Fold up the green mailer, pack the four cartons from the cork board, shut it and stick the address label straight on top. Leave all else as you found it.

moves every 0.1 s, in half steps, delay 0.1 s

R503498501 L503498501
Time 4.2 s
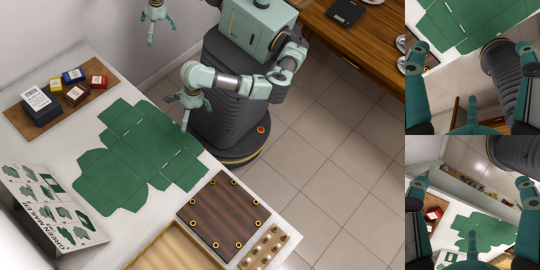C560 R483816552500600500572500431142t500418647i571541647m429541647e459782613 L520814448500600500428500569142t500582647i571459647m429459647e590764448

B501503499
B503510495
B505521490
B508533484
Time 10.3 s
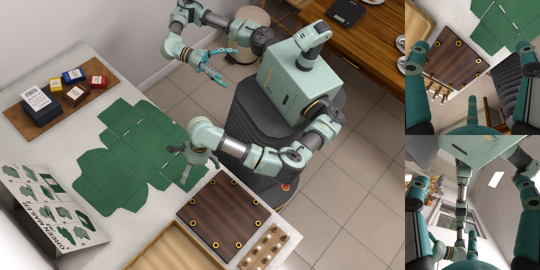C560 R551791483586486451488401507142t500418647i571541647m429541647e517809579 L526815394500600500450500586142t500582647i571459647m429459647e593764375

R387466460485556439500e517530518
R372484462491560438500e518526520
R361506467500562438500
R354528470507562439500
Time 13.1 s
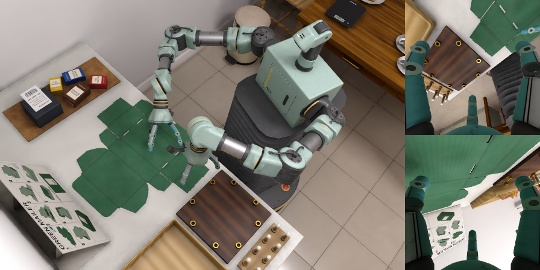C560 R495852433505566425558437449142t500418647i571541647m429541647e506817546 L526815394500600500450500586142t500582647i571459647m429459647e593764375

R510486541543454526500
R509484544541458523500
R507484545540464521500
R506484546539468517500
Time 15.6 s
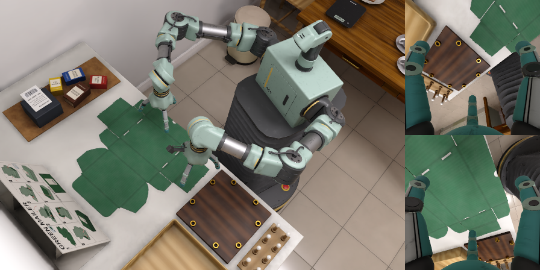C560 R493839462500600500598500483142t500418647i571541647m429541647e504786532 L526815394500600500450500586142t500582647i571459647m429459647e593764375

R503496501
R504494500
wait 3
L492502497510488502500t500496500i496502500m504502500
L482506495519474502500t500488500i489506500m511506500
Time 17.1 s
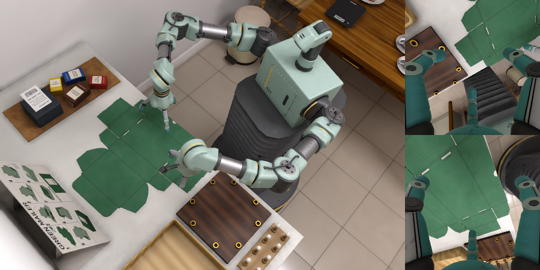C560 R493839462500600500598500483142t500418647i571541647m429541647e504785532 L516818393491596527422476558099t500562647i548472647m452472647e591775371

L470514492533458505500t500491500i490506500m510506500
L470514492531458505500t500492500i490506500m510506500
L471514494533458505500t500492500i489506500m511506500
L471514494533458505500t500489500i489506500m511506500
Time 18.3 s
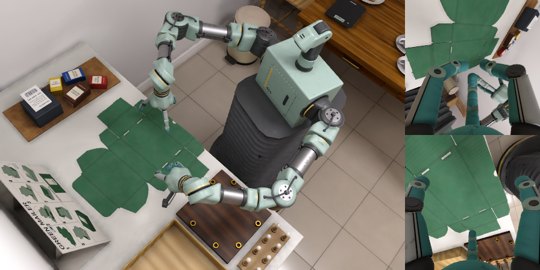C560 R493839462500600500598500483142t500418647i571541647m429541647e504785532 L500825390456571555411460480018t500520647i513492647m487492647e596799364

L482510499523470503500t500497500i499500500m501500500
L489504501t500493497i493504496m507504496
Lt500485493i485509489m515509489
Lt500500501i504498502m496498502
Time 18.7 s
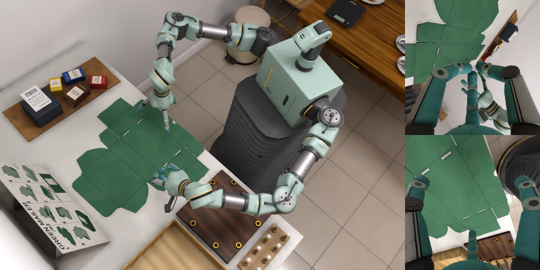C560 R493839462500600500598500483142t500418647i571541647m429541647e504785532 L496827389445562556417463459006t500514645i508495644m492495644e598806363

Lt500500501i498500500m502500500
Lt500503502i502498502m498498502
Lt500503502i504497503m496497503
Lt500503502
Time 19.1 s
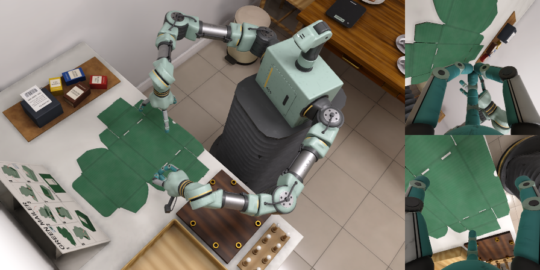C560 R493839462500600500598500483142t500418647i571541647m429541647e504785532 L496827389444562555417463458003t500512645i508496644m492496644e598806363

L506496504
L506494504i502499500m498499500
hold
hold
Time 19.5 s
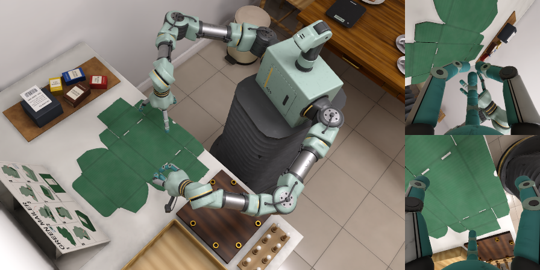C560 R493839462500600500598500483142t500418647i571541647m429541647e504785532 L496827390444562555417463458011t500514647i512493647m488493647e598806363

hold
hold
R503538501t500507500i494496500m506496500
R503580501t500512500i490494500m510494500
R503618503t500511500i490495500m510495500
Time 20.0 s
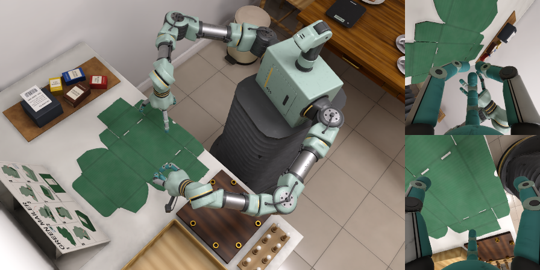C560 R493841462500600500598500483138t500423647i567538647m433538647e504786532 L496827390444562555417463458012t500514647i512493646m488493646e598806363

R501624502t500509499i491495499m509495499
R502592504t500506500i491495500m509495500
R503552501t500505500i491494500m509494500
Rt500505500i491495500m509495500
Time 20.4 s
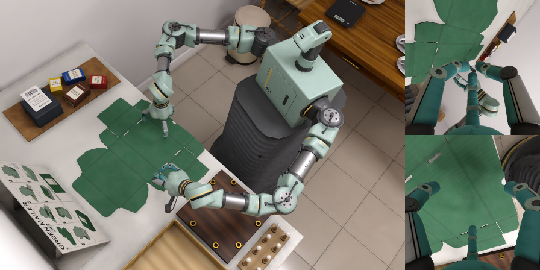C560 R493859462501600500598499483112t500435647i554532647m446532647e503798532 L496827390444562555417463458012t500514647i512493646m488493646e598806363

Rt500507500i496498500m504498500
R503498501t500508500i496498500m504498500
Rt500499500i495497500m505497500
Rt500510500i481489498m519489498
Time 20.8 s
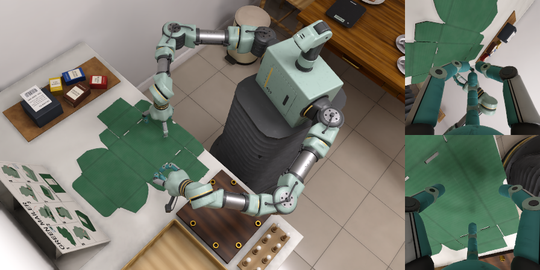C560 R493860462500600500598500483096t500443647i548528647m452528647e503800532 L496827390444562555417463458012t500514647i512493646m488493646e598806362

Rt500503500i500500499m500500499
Rt500503500i505503500m495503500
R501496502
hold
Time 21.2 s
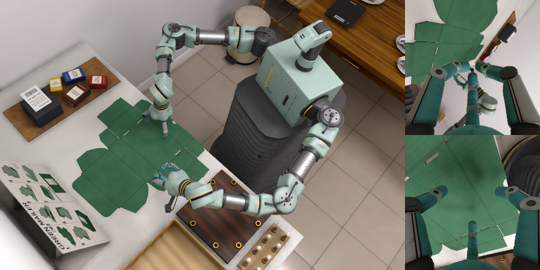C560 R493860462500600500598500483088t500446647i544526646m456526646e503800532 L496827390444562555417463458012t500514647i512493646m488493646e598806363

hold
hold
R501526506 L503504503
R501554511 L503510503
R501566513 L505516502
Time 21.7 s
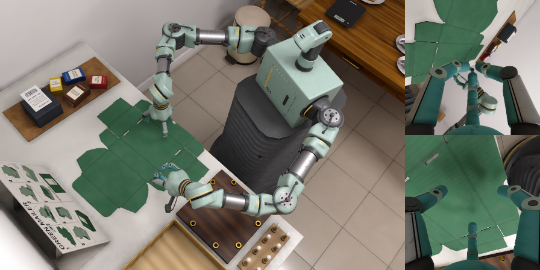C560 R493862463500600500598500483092t500446647i547527647m453527647e503800532 L496827390444562556417463458012t500514647i512493646m488493646e598806363

R501558511 L505518502
R503542505 L505520502
R502532504 L506520504
R503524503 L506520504
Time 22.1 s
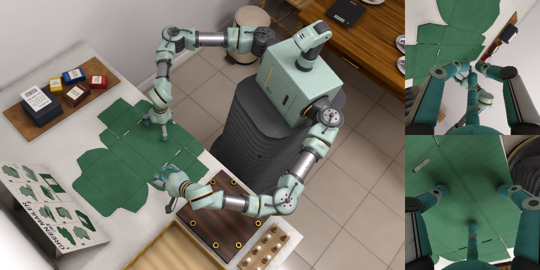C560 R493870464500600500598500483092t500446647i547527646m454527646e503806534 L497830390444562555417463458012t500514647i512493646m488493646e599808362

R504524505 L503520503500498500500
R511524519 L501522502
R521524536500502500500t500501500 L499522503
R531524554i500501502 L502522504
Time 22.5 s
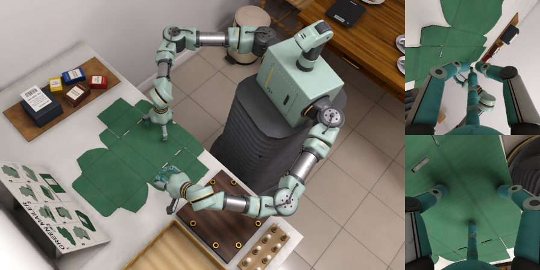C560 R493870464500600499598500483092t500445647i547527645m453526646e503807534 L498834390444562555418463457012t500514647i512493646m488493646e600810362

R537524562502504499500m500501501 L503520505
R539524566502504499500 L503518505
R539524566 L502520504
R537524567501504502500m502501502 L502520504
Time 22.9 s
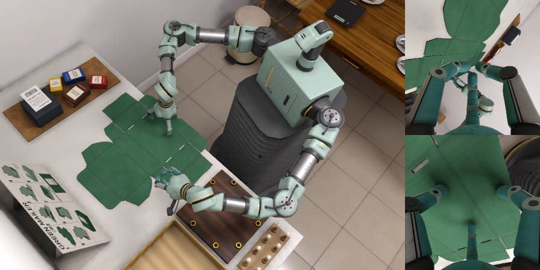C560 R498870472500600500598500481092t500445647i545527646m452526646e504806541 L498837390444562555418463457012t500514647i512493646m488493646e600813362

R536524565i503500503 L503522503
R530522550t500501500i503500502 L503520503
R520520533t500501500 L503520503500498500500
R513518518i503501500m507502501 L502520504
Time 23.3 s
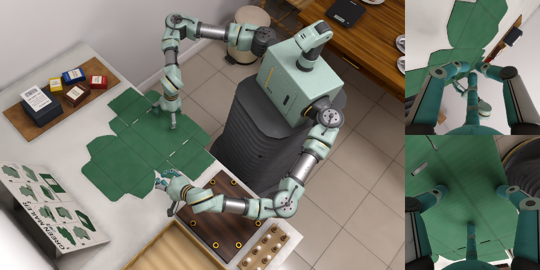C560 R502870480499600498598501479095t500446646i545527648m447526647e505806551 L498841390444562555418463457012t500514647i512493646m488493646e601815362

R509516514505500497500t500506500i497498499m510500501 L503518503
Rt500507500i495496499m512499500 L503512503
hold
hold
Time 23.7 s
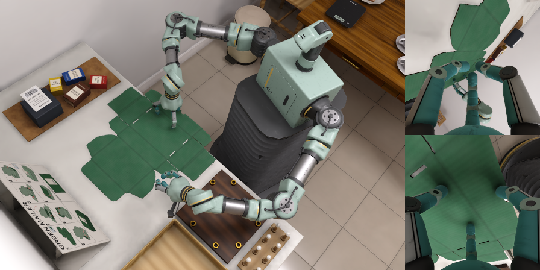C560 R503870481499600497598501479092t500447646i543526647m448526646e506806552 L499844390443561555418463457012t500514647i512493646m488493646e602817362

hold
R505514506t500506500i496497499m511496500
Rt500505500
Rt500503500i499500500m509497501
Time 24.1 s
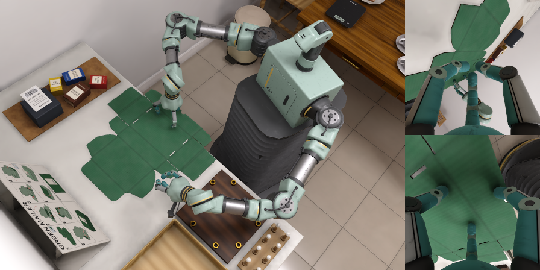C560 R503870481498600498598501479087t500448646i540523646m451526646e506806552 L499844390443561555418463457012t500514647i512493646m488493646e602817362

Rt500502500i502501500m506498501
R505514506500500500500t500501500i504502500m504499501 L501500502
R509514509490500511500 L500506500
R509516511479500521500t500500501i504502501m503500501 L500514500
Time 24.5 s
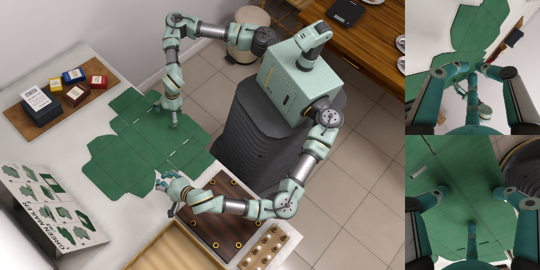C560 R503870481498600497598501479086t500448646i541523646m453526646e506806552 L499844391443561555418463457012t500514647i512493646m488493646e602817362

R510514513470500529500i504502501 L497518499
R510514513465500534500m502500501 L498520501
R510512513463500535500t500499500i504503501 L497520499
R509510511461500535500 L499522498
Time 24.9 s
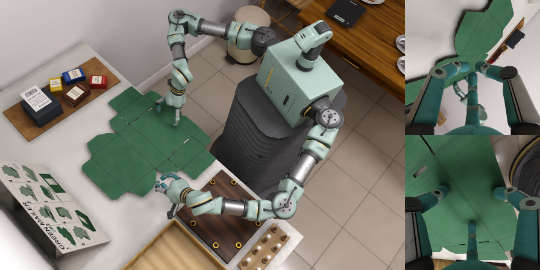C560 R504871482483597481597513478086t500448647i541524646m453526646e509810561 L498847390443562555418463457012t500514647i512493646m488493646e602818362

R509510509461500535500 L498520496
R508508507461500535500 L499520498
R505508506461500535500 L499520498
R504506505464500532500i504502500 L499518498
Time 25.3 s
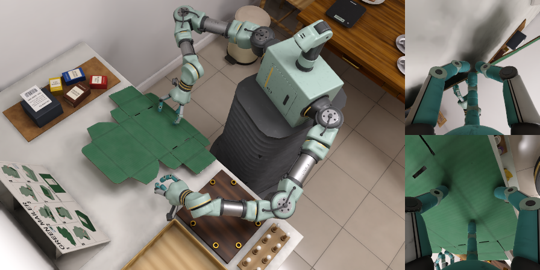C560 R504872483466586462593526474088t500447647i542524646m453526646e515816573 L498851390443562555418463457012t500514647i512493646m488493646e601820363

R503504501475500522500 L499512498
hold
hold
hold
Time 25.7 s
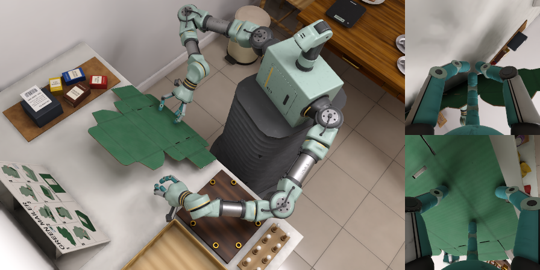C560 R504872483456576452590533470088t500447647i544525646m454527647e520820580 L497853389443562555418463457012t500514647i512493646m488493646e601821364

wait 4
L502498499
hold
hold
L502498499
hold
hold
L488524517
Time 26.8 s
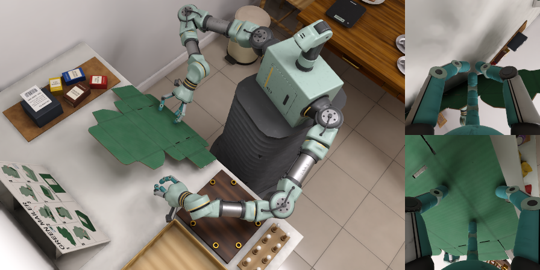C560 R504872483456576451590533470088t500447647i544525646m454527647e520820580 L497853389443562555418463457012t500514647i512493646m488493646e601821364

L471550533
L455566551
L442560560
L434542568
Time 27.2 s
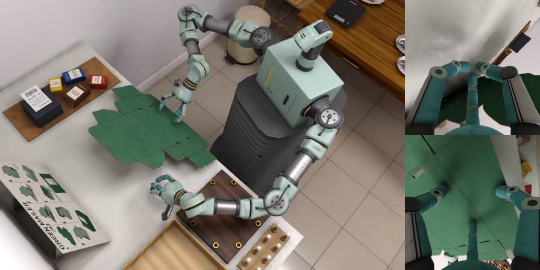C560 R504872483456576451590533470088t500447647i544525646m455527647e520820580 L493860394443562555418463457012t500514647i512493646m488493646e597824367

L425526572
L421512576
R499500498502500499500 L422506575498498501500
R499500498511500491500 L443502557
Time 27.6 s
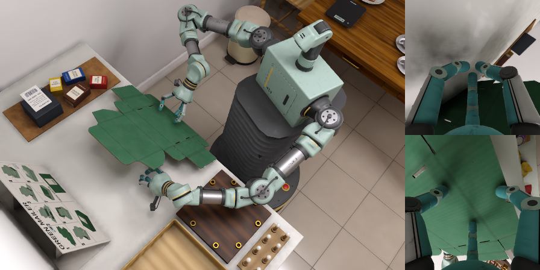C560 R504872483456576451590533470088t500447647i544525646m455527647e520820580 L481865405443561555418463457012t500514647i512493646m488493646e586826378

R498500496520500482500
R497498495530500473500
R497498493534502469500
R494500492538500467500
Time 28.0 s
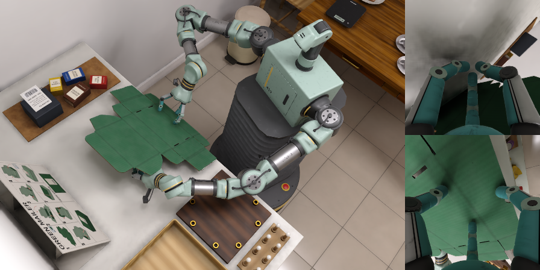C560 R504872483463584459592528473089t500447646i544525646m454526646e517818577 L475865410443562554418462456012t500514647i512493646m488493646e579824386

R494502492537500465500
R494504492539500465500
R493506490539500465500t500505500i498499500
R493508490539500465500t500500501i501500500
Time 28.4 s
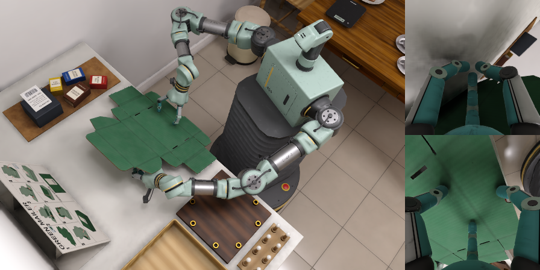C560 R504870482478595476596516477090t500447646i545526646m454527646e512813567 L475865410443562554418462456012t500514647i512493646m488493646e579825386

R492510488541500464500
R494514487541500464500
R494516487539500465500t500499500i501501500m500499501
R497516495530498473500t500492502i506504502m494503503
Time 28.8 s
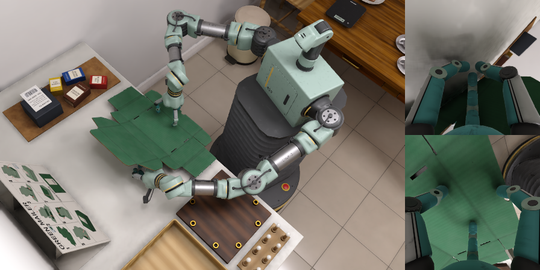C560 R503870481494600494598504478090t500447647i546526646m455527645e507807556 L475865410442561554418462456012t500514647i512493646m488493646e579825386

R503516503520498482500t500484502i517510502m482509503
R509516509t500473500i522513500m479511502
R512518512t500475498i518511499m473515499
R512520512t500484497i510506498m477514496
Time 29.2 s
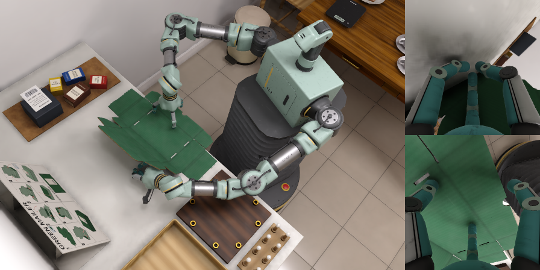C560 R503869481503600502598497479127t500425648i564537648m442533649e505805549 L475865410443561554418462456012t500514647i512493646m488493646e579825386

R513518509t500490496m483510494
R513514509m491506496
R511512510
Rt500501500m500501500
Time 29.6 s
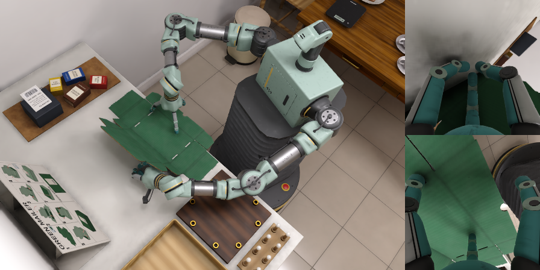C560 R504871482503600504598498480142t500411643i571541647m420546643e505805550 L475865410443561554418462456012t500514647i512493646m488493646e579825386

R506508508t500504502m504499502
Rt500506503m506498502
Rt500507504m507496503
Rt500509504m508495503
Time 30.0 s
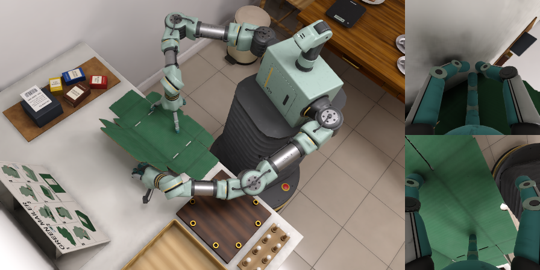C560 R505871483503600504598498480142t500411643i571541646m421547643e505805550 L475865410443561554418462456012t500514647i512493646m488493646e579825386

Rt500510504m509494504
Rt500511505m509493505
R504510505501502497500t500512505m510492505 L506496504499500498500
R507516506492502506500t500512505m510491505 L525492515504502494500
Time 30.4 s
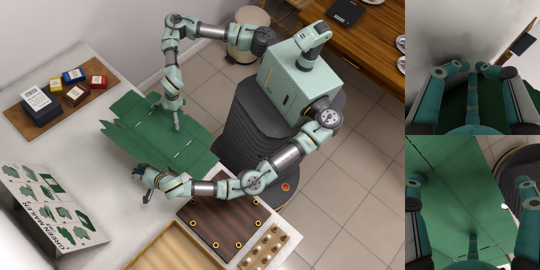C560 R504871483502600504598499479142t500412644i571541646m424546643e505805550 L475865410443561554418462456012t500514647i512493646m488493646e579825386

R510522508481500515500t500513505m511490506 L545486526506504489500
R511526510471500524500t500513505m511489506 L561482536508504483500
R512528512469500528500t500514505m511488506 L568480542507504477500
R509530511467502528500t500514505m510488506 L565482550503506472500
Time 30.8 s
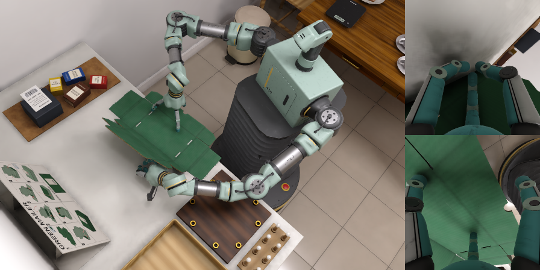C560 R505872483492599492598506480142t500415646i571541646m427545645e507808556 L481864414447563557415468457012t500514647i512493646m488493646e582825382

R509532509467502528500m510487505 L558482555498508468500
R506532508467504528500t500513504m510487505 L553482557493512461500
R506532508467504528500m510488505 L549482559489512457500m499498501
R505532506467504528500m511490505 L544482557485514454500
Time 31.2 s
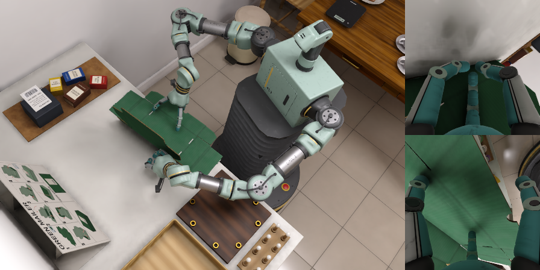C560 R505875483475593473596519477142t500418647i571541646m427540646e512814568 L490861422462571559410484461011t500514647i512493646m489494646e584821379

R506532504467502528500t500512504 L538482555484512455500
R505532502467502528500 L536484554483512457500
R505532502466502527500m511495504 L535490552481510463500
R503532501466502527500t500512503 L534498550479508470500e466470546
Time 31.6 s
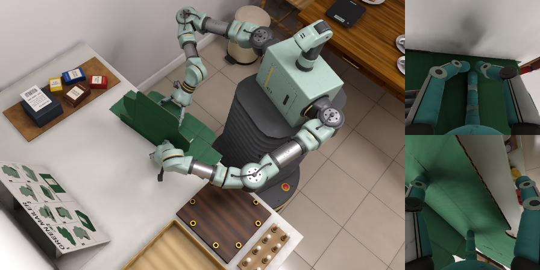C560 R505877483459580456591531472142t500418647i571541646m428536647e518821577 L497860430484582554406503467011t500514647i512493646m490494646e577812384

R504530500466500527500m510497504 L533508549481504478500m497497501
R502530499466500527500 L533516542481502487500m496497501
R504528498470500525500t500511503m510498503 L531522539481502493500m495496502
R504524498479502516500m510499503 L526526532481500498500
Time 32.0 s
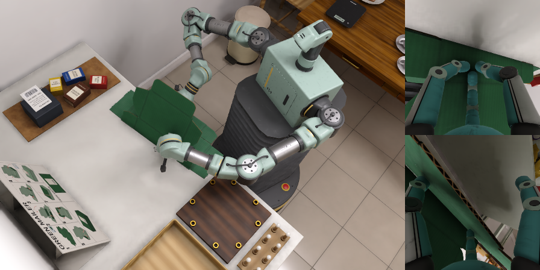C560 R504879483447562442585540465142t500419647i571541646m429535648e525828584 L502861437495589546406511469010t500514647i512493646m491495645e572808390

Rm509500502 L521528528482500499500m495495503
R504516500496502500500m509501502 L519530522485500500500m495495503
Rm509502502 L517532518485500500500m495496503
Rt500510503m509503502 L514530516i500498501m494495503
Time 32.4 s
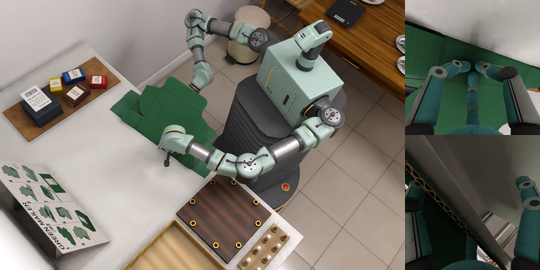C560 R504880482442552437581544462142t500419647i571541646m429536647e529832586 L505864441496593537406509468010t500514647i512495645m489495645e572807390

Rm509504502 Li501497502m495494504
Rm509505502 Lm494493505
Rm508506502 Li504495503m494492505
R503514497504500494500m508506502 Li504495504m493491506
Rm508507501 L501516502504502498500i505494504m493490506
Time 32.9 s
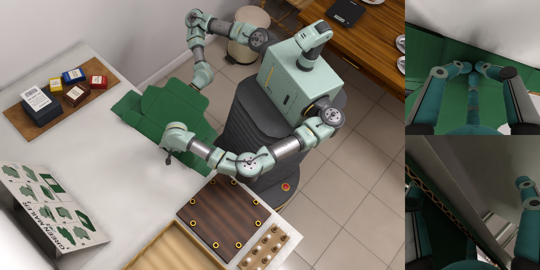C560 R504880483442552437581544461142t500419647i571541646m429538647e529832587 L506865441495594534406507467008t500514647i510496644m489496644e571807391

L489500485515502500500
Rt500509503m508507501 L477484464527500501500i506494504m492489506
Rm508507501 L468476440532500507500i507495504
Rm508508501 L469474422532498516500i503498502m492493504
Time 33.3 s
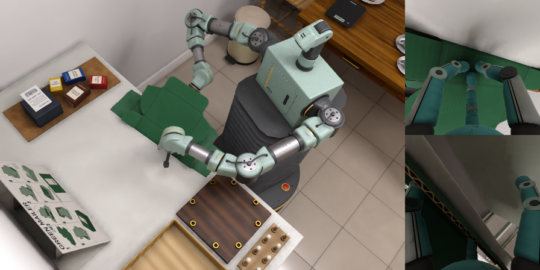C560 R504880483442552437581543461142t500419647i571541646m429539647e529832587 L504864439496591541406510469015t500514647i513491648m487489648e572808390

L479482406528494527500i498502499m495497502
Rt500508503 L494496397522492534500i497503498m498500500
Rt500507503m509507501 L513506389512490536500m501502499
Rm509508501 L528514388503490536500m504505497
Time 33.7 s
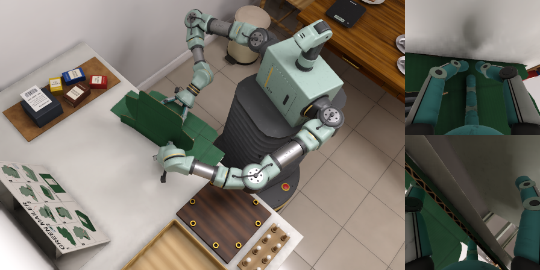C560 R504880482442552437581544461142t500420647i571541646m429540647e529832586 L500861426484583554406503467019t500514647i513492648m482486650e577811383

L543522392491490528500i499501499m505506497
Rt500506502 L548530408481490522500m505505497
L539524436483494515500
Rm508508500
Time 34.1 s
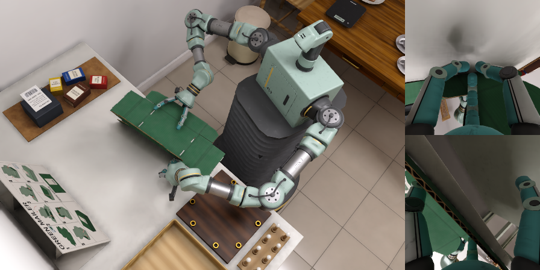C560 R504880482442552437581543461142t500420647i571541646m429540647e529832586 L505865409468581549408487463013t500514647i512493647m487492647e592817369

Rt500505502
Rm508509500
hold
Rt500504501
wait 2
Rt500503501 L500498500
hold
